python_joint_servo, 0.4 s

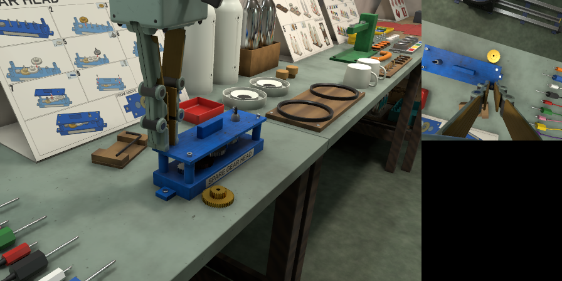R joints -26 61 84 0 34 -164, 838 386 92, 0 0 -100, -17 99 0, 14. Torso joints 233. Base. Camera 464 774 331, 53 -73 -42, -80 -60 4
arm.servo_j([-0.445, 1.072, 1.469, 0.000, 0.600, -2.867])
arm.gripper.move(0.014)
torso.move(0.233)
base.move(0.000, 0.000, 0.000)

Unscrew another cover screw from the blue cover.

arm.servo_j([-0.445, 1.072, 1.467, 0.000, 0.601, -2.718])
